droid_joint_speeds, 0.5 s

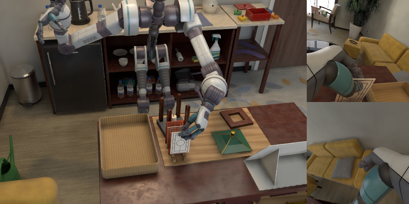R joints 9 59 85 129 71 -108 100, 394 -653 1257, 75 33 -58, 18 -94 -29, 119, tips 21 -14 152, 30 130 154, 6 130 155. L joints 87 11 -30 63 57 -57 37, 1011 -34 977, 0 -76 -65, -100 0 0, 0, tips 21 -50 153, 33 -68 154, 9 -68 154. Torso joints 403. Base. Camera 2075 -375 2015, -78 14 -61, 17 99 1

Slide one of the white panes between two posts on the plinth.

[0.00, 0.00, 0.00, 0.00, 0.00, 0.00, 0.00, 0.00, 0.000, 0.000, 0.000, 0.000, 0.000, 0.000, 0.000, 0.000, 0.000, 0.12, 0.04, 0.03, 0.23, -0.13, -0.20, 0.31, 1.00, 0.000, 0.000, 0.000, 0.000, 0.000, 0.000, 0.000, 0.000, 0.000, 0.000, 0.000, 0.000, 0.000]
